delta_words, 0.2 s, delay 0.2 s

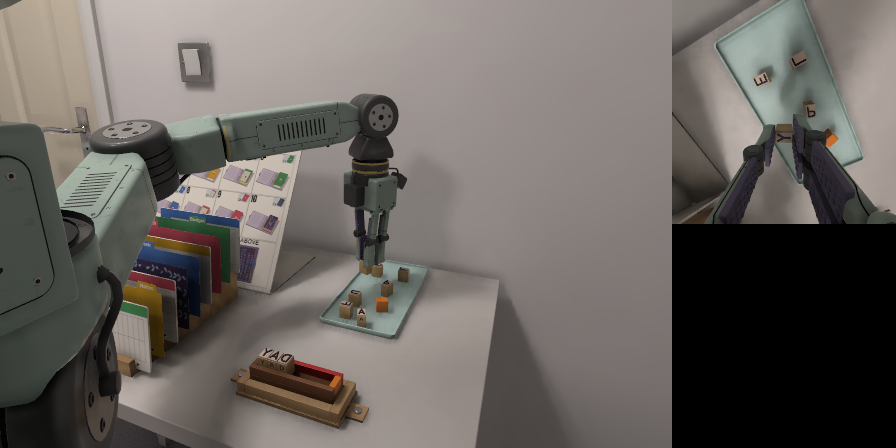R 59 308 721, 0 100 0, 64 0 -77, 20. Base. Camera 387, 0 33 94, 100 0 0

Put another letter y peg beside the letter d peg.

R left 10 up 57 near 27 tipaway 14 cw 8 tipright 6 close 3 B500500500
